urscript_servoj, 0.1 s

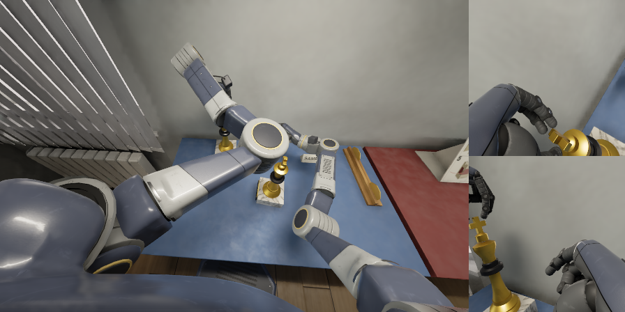R joints -10 41 26 49 64 -77 -38, 611 5 959, -17 85 -50, 84 39 38, 39, tips 15 9 124, 15 84 125, 7 43 74, -10 40 66, -21 39 60. L joints -35 87 77 83 -53 -85 -61, 604 208 1080, -1 -1 -100, -96 27 1, 23, tips 15 -27 124, 24 -66 126, 6 -65 125, -10 -40 66, -22 -39 60. Torso joints 622. Base. Head 16 53. Camera 106 19 1474, 57 16 -81, 27 -96 0
servoj([-0.1783, 0.7193, 0.4467, 0.8518, 1.1211, -1.3374, -0.6692]) # right
rq_move(150) # right
set_thumb([0.015, 0.009, 0.124]) # right
set_index([0.015, 0.084, 0.125]) # right
set_middle([0.007, 0.043, 0.074]) # right
set_ring([-0.010, 0.040, 0.066]) # right
set_little([-0.021, 0.039, 0.060]) # right
servoj([-0.6035, 1.5260, 1.3492, 1.4526, -0.9267, -1.4872, -1.0695]) # left
rq_move(194) # left
set_thumb([0.015, -0.027, 0.124]) # left
set_index([0.024, -0.066, 0.126]) # left
set_middle([0.006, -0.065, 0.125]) # left
set_ring([-0.010, -0.040, 0.066]) # left
set_little([-0.022, -0.039, 0.060]) # left
set_torso([0.622])
set_base([0.000, 0.000, 0.0000])
set_head([0.2707, 0.9337])

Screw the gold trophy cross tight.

servoj([-0.1776, 0.7191, 0.4474, 0.8460, 1.1219, -1.3352, -0.6747]) # right
rq_move(151) # right
set_little([-0.021, 0.039, 0.059]) # right
servoj([-0.7461, 1.4906, 1.3177, 1.5123, -1.1253, -1.2738, -0.5845]) # left
rq_move(192) # left
set_index([0.024, -0.065, 0.126]) # left
set_ring([-0.010, -0.040, 0.065]) # left
set_little([-0.021, -0.039, 0.060]) # left
set_torso([0.623])
set_base([0.000, 0.000, -0.0001])
